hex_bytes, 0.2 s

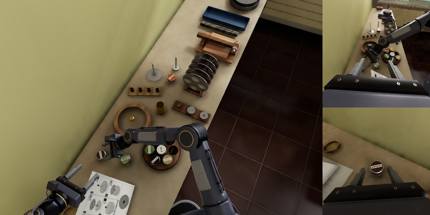R -359 1063 264, -77 62 -17, -21 1 98, 66. L -334 810 123, 37 56 74, 90 0 -44, 68. Base. Camera 1138, -6 90 43, 100 6 0

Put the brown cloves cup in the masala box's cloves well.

80080080080080080067483079875B8118237F25B7800800800
